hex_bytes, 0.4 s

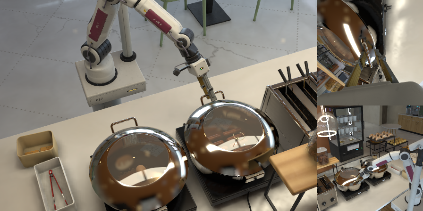R 193 1173 1057, 42 84 -36, -31 50 81, 34. Camera 1390, -2 76 65, 100 2 0

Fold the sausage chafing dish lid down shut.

7FC7FF7108008008007CD
